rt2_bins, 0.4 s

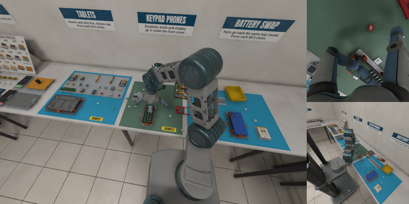R 456 227 30, 0 -1 -100, -100 4 0, 1, tips 0 -9 128, 115 0 146, 0 11 128, -115 0 146. Base. Camera 14 172 693, 59 6 -81, 11 -99 0

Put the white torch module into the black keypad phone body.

0 128 128 126 128 128 128 255 128 128 128 128 128 128 128 128 128 128 128 128 128 128 128
